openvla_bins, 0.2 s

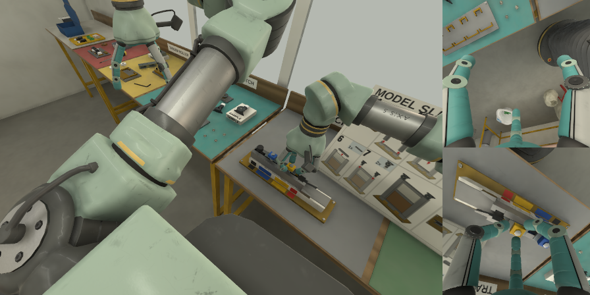R 213 55 540, -1 66 75, -70 -54 46, 30, tips 0 -22 146, 21 12 147, -20 11 147. L -184 -181 473, 0 68 73, 80 44 -41, 142, tips 0 82 147, 71 -41 147, -71 -41 147. Base. Camera 1326, 0 -68 -73

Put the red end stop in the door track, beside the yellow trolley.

128 128 128 128 128 128 61 128 128 128 128 128 128 128 128 128 128 128 128 128 128 128 255 128 128 128 128 128 128 128 128 128 128 128 128
